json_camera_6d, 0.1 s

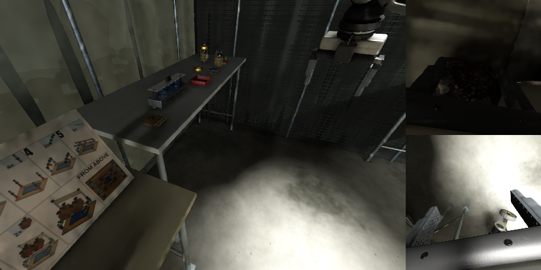R 350 -136 458, 13 70 70, 74 40 -54, 110. L -496 363 232, -7 78 63, 44 -54 72, 80. Base. Camera 517, 0 -80 -60
{"right": {"position": [0.350, -0.136, 0.458], "rotation": [0.658, -0.590, 0.467, 0.741, 0.400, -0.540], "gripper": 0.110}, "left": {"position": [-0.496, 0.363, 0.232], "rotation": [-0.895, -0.325, 0.305, 0.440, -0.538, 0.718], "gripper": 0.080}, "base": [0.000, 0.000, 0.000]}

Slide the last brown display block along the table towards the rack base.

{"right": {"position": [0.350, -0.136, 0.458], "rotation": [0.658, -0.590, 0.467, 0.741, 0.400, -0.539], "gripper": 0.109}, "left": {"position": [-0.487, 0.366, 0.230], "rotation": [-0.897, -0.308, 0.317, 0.440, -0.540, 0.718], "gripper": 0.080}, "base": [0.000, 0.000, 0.000]}
